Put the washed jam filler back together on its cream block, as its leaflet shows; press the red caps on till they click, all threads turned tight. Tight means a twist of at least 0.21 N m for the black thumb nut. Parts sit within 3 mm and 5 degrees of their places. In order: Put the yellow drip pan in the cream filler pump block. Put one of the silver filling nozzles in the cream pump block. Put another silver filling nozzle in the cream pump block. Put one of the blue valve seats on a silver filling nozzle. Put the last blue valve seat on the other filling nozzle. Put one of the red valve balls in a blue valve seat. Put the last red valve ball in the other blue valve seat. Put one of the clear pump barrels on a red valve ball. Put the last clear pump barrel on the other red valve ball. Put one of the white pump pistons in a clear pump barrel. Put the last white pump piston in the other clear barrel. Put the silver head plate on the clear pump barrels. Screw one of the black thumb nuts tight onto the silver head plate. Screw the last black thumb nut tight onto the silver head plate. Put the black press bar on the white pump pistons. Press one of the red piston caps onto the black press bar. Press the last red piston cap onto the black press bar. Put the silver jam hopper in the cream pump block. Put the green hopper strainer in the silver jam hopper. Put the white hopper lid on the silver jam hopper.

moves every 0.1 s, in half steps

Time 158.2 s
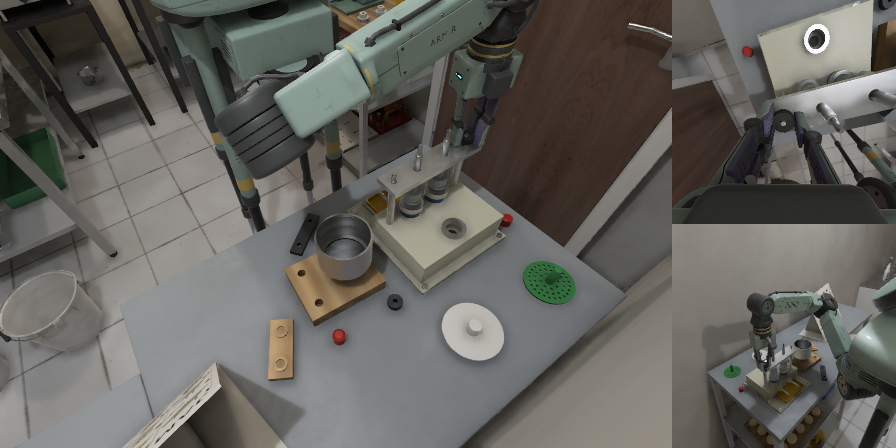C552 R552606382500600500405500470025e474570342

R499500498500508500500
hold
hold
R499500498500508500500e503504498
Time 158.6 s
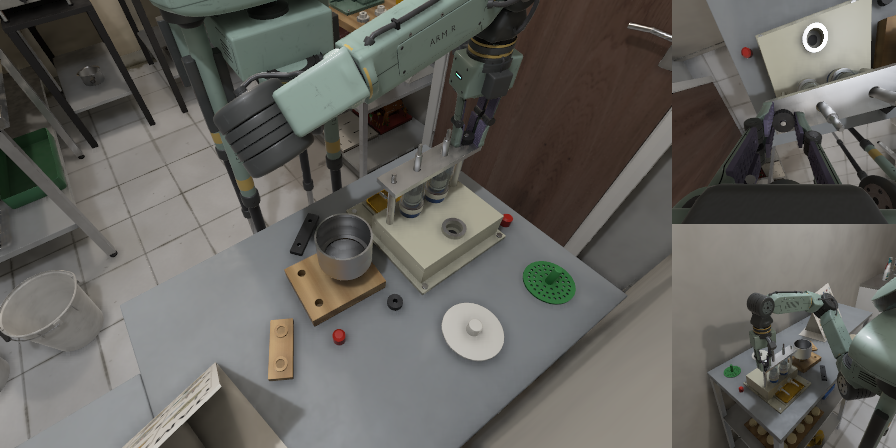C552 R552606382501600500404501472025e474569343

R499500498500514500500e504510495
R499500498500516500500e505512494
R499500498500514500500e508512494
hold
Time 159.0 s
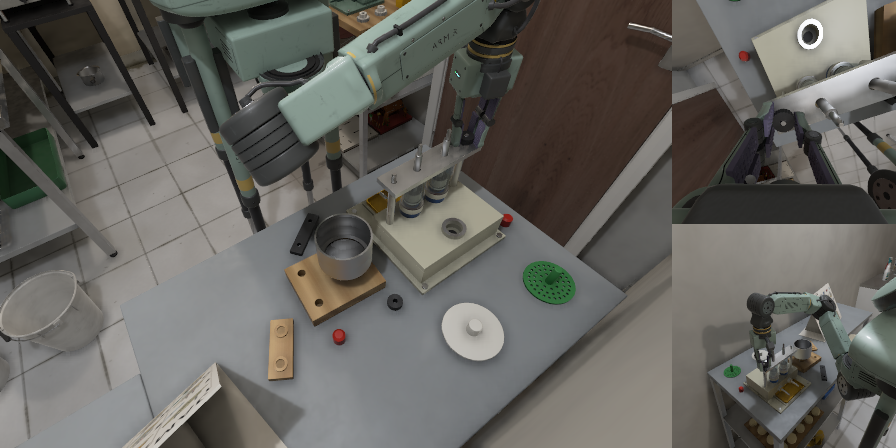C552 R552606382501600500402501481025e475572341

hold
R499500498500510500500
R499500498500516500500
R499500498500516500500
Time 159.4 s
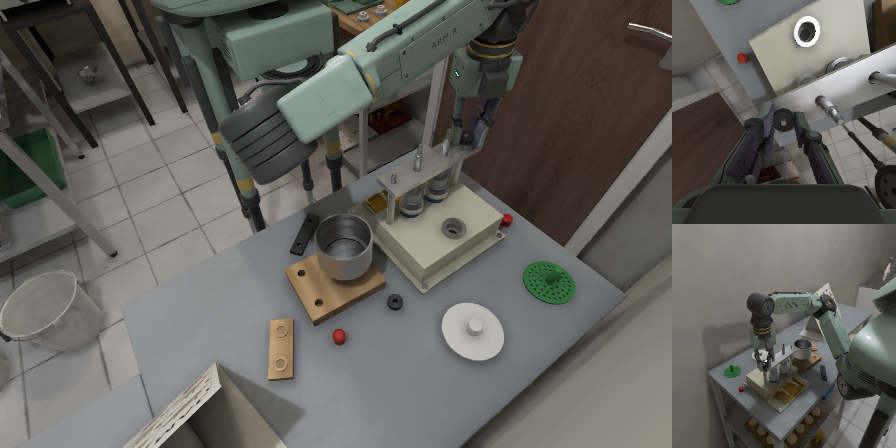C552 R552606382501600501401501487025e475571342

R499500496498512501500
R499500496498508501500
hold
hold
R500500500500500500500
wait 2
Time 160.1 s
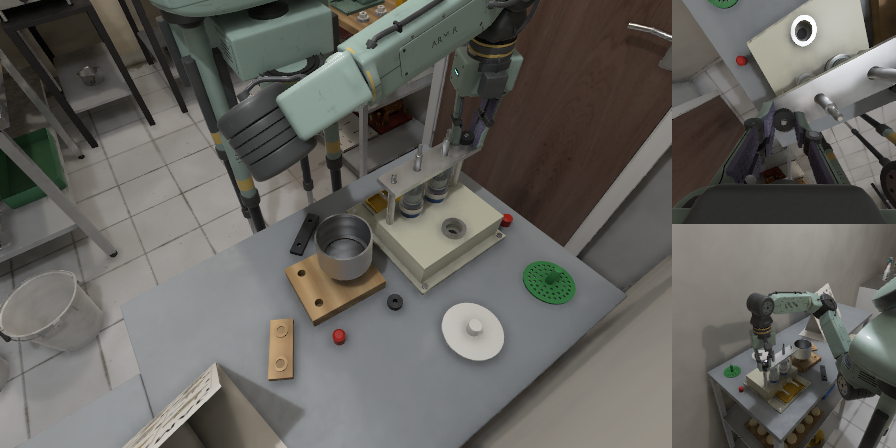C552 R552606382500600500400500491025e475570342

hold
R500500500
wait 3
R500500500500500500513
hold
hold
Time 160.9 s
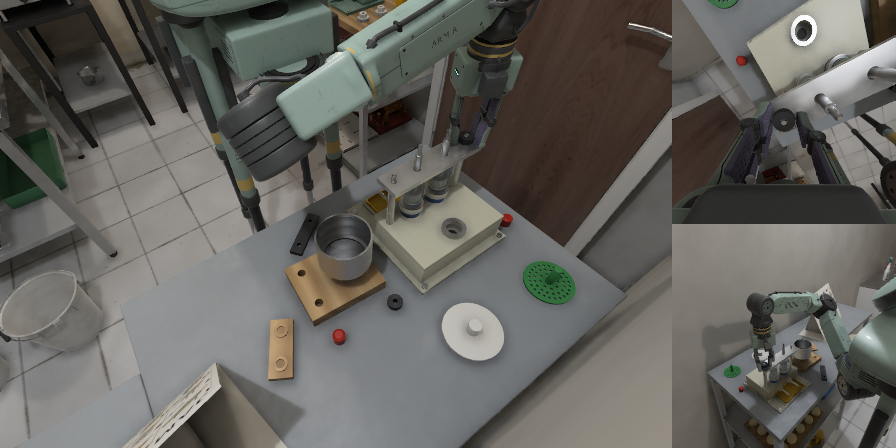C552 R552606382500600500400500491036e475570342

hold
hold
hold
R499476498500502500500
R499456496499498498500
